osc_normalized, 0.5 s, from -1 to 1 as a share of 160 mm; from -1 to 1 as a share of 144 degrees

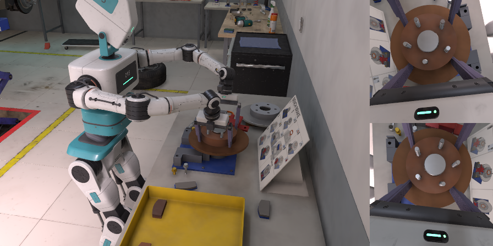R 566 -22 113, 2 35 -94, 100 -5 1, 128. L 567 109 113, 2 -35 -94, -100 -5 0, 128. Base. Camera 840 -1329 909, -27 84 -47, 95 30 0

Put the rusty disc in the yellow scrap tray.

[-0.013, 0.067, 0.014, 0.000, 0.000, 0.000, -1.00, -0.014, -0.066, 0.016, -0.001, -0.001, 0.001, -0.96, 0.000, 0.000, 0.000]
